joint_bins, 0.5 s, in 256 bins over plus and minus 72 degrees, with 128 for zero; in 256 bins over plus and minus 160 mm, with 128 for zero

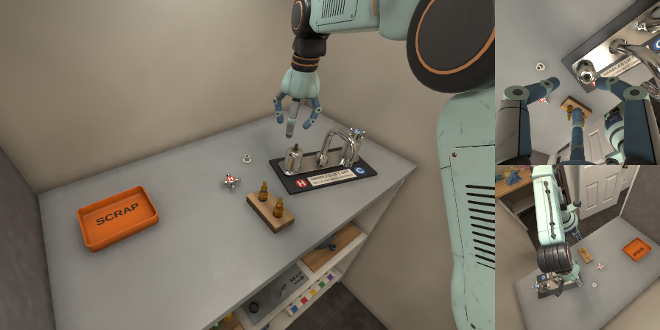R joints 24 22 73 5 76 149, 497 -208 159, 0 1 -100, -99 -11 -1, 63, tips 0 -40 147, 34 20 146, -34 20 147. Torso joints 166. Base. Camera 122 237 490, 60 -48 -64, -59 -80 5

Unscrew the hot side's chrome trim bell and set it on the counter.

131 126 135 129 123 139 113 128 128 128 128 128 128 128 128 128 128 128 128 128
